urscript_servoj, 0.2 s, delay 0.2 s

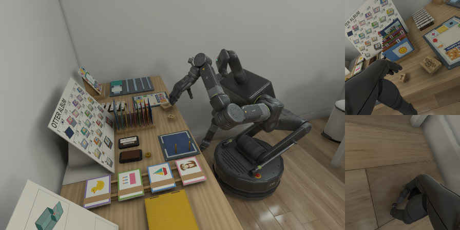R joints 18 9 -4 35 134 17 -71, 243 -335 14, -13 22 -97, 51 -82 -26, 11, tips 22 17 125, 20 44 118, 6 44 74, -10 40 66, -21 39 60. L joints 131 12 -55 98 67 -116 72, 562 -6 896, 1 -5 -100, -100 6 -1, 96, tips 15 12 123, 21 -106 124, 4 -106 125, -13 -107 122, -28 -104 102. Torso joints 13. Base. Camera 976 869 1419, -32 -78 -54, -91 41 -5
servoj([0.3125, 0.1542, -0.0781, 0.6039, 2.3452, 0.2993, -1.2463]) # right
rq_move(225) # right
set_thumb([0.022, 0.017, 0.125]) # right
set_index([0.020, 0.044, 0.118]) # right
set_middle([0.006, 0.044, 0.074]) # right
set_ring([-0.010, 0.040, 0.066]) # right
set_little([-0.021, 0.039, 0.060]) # right
servoj([2.2928, 0.2037, -0.9586, 1.7150, 1.1676, -2.0220, 1.2542]) # left
rq_move(0) # left
set_thumb([0.015, 0.012, 0.123]) # left
set_index([0.021, -0.106, 0.124]) # left
set_middle([0.004, -0.106, 0.125]) # left
set_ring([-0.013, -0.107, 0.122]) # left
set_little([-0.028, -0.104, 0.102]) # left
set_torso([0.013])
set_base([0.000, 0.000, 0.0000])

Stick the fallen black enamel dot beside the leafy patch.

servoj([0.3557, 0.2015, -0.1760, 0.5520, 2.6855, 0.2748, -1.4689]) # right
rq_move(224) # right
set_middle([0.006, 0.044, 0.073]) # right
set_base([0.000, 0.000, -0.0001])
